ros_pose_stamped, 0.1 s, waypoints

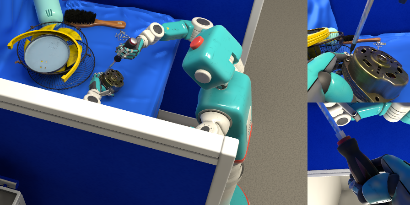R 423 -56 221, 75 47 46, -40 88 -25, 0, tips 11 27 79, 14 36 81, 4 30 77, -8 31 78, -18 39 71. L 462 -46 42, -40 -66 -63, -70 67 -25, 63, tips 8 15 77, 13 -72 81, 3 -72 82, -9 -72 79, -19 -66 69. Camera 67 981 1457, 12 -57 -81, -96 -27 4
right_pose: {position: {x: 0.4234, y: -0.0562, z: 0.2210}, orientation: {x: -0.212, y: 0.472, z: 0.119, w: 0.848}}
right_gripper: {position: 0.0000}
right_thumb: {thumb_x: 0.0112, thumb_y: 0.0272, thumb_z: 0.0786}
right_index: {index_x: 0.0143, index_y: 0.0357, index_z: 0.0807}
right_middle: {middle_x: 0.0038, middle_y: 0.0295, middle_z: 0.0774}
right_ring: {ring_x: -0.0076, ring_y: 0.0312, ring_z: 0.0777}
right_little: {little_x: -0.0179, little_y: 0.0387, little_z: 0.0711}
left_pose: {position: {x: 0.4617, y: -0.0455, z: 0.0422}, orientation: {x: 0.306, y: -0.849, z: 0.270, w: 0.335}}
left_gripper: {position: 0.0634}
left_thumb: {thumb_x: 0.0080, thumb_y: 0.0154, thumb_z: 0.0768}
left_index: {index_x: 0.0134, index_y: -0.0718, index_z: 0.0805}
left_middle: {middle_x: 0.0027, middle_y: -0.0717, middle_z: 0.0819}
left_ring: {ring_x: -0.0087, ring_y: -0.0717, ring_z: 0.0791}
left_little: {little_x: -0.0186, little_y: -0.0662, little_z: 0.0690}

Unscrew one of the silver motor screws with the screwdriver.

right_pose: {position: {x: 0.4262, y: -0.0553, z: 0.2152}, orientation: {x: -0.212, y: 0.472, z: 0.119, w: 0.847}}
right_gripper: {position: 0.0003}
right_thumb: {thumb_x: 0.0125, thumb_y: 0.0533, thumb_z: 0.0616}
right_index: {index_x: 0.0130, index_y: 0.0221, index_z: 0.0742}
right_middle: {middle_x: 0.0034, middle_y: 0.0272, middle_z: 0.0759}
right_ring: {ring_x: -0.0075, ring_y: 0.0318, ring_z: 0.0772}
right_little: {little_x: -0.0179, little_y: 0.0343, little_z: 0.0701}
left_pose: {position: {x: 0.4612, y: -0.0463, z: 0.0405}, orientation: {x: 0.306, y: -0.849, z: 0.269, w: 0.336}}
left_gripper: {position: 0.0622}
left_thumb: {thumb_x: 0.0084, thumb_y: 0.0138, thumb_z: 0.0778}
left_index: {index_x: 0.0135, index_y: -0.0633, index_z: 0.0831}
left_middle: {middle_x: 0.0030, middle_y: -0.0666, middle_z: 0.0829}
left_ring: {ring_x: -0.0087, ring_y: -0.0715, ring_z: 0.0792}
left_little: {little_x: -0.0185, little_y: -0.0663, little_z: 0.0693}
